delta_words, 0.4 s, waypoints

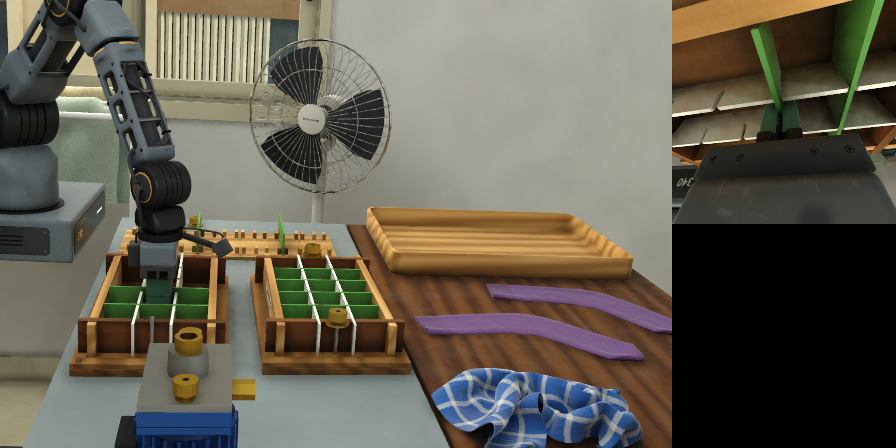R -250 507 1293, 0 100 0, 12 0 -99, 3. Base. Camera 563, 2 27 96, 100 -7 0

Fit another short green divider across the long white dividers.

R down 7 open 19 B500500500
